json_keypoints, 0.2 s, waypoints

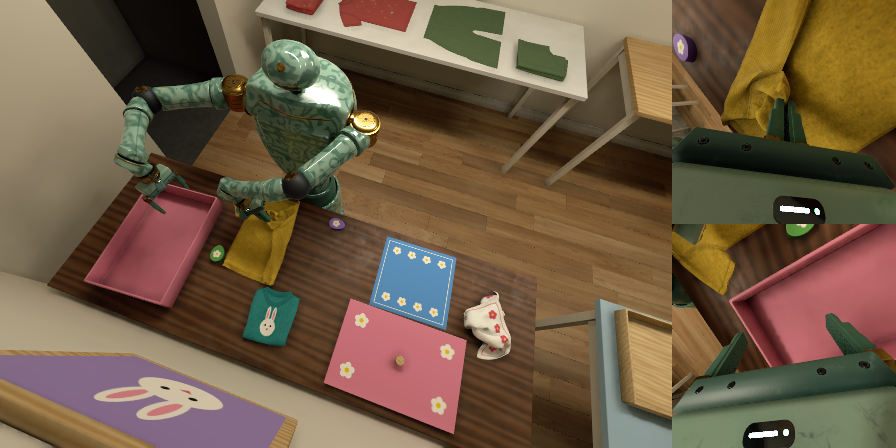R 486 -342 193, 3 19 -98, 98 -18 0, 110. L 387 -50 32, -1 56 -83, 39 -76 -52, 3. Base. Camera 811 346 1124, -42 -10 -90, -32 95 5
{"right": {"points": [481.7, -365.0, 310.8, 421.8, -330.4, 193.2, 549.3, -353.3, 193.0]}, "left": {"points": [387.2, -117.2, 131.3, 391.0, -58.9, 25.8, 382.0, -41.3, 37.8]}, "base": [0.0, 0.0, 0.000]}

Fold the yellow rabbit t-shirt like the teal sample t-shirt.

{"right": {"points": [481.7, -365.1, 310.8, 421.8, -330.5, 193.2, 549.3, -353.4, 192.9]}, "left": {"points": [382.8, -116.7, 133.5, 386.1, -61.3, 26.7, 378.1, -45.7, 36.4]}, "base": [0.0, -0.1, 0.000]}
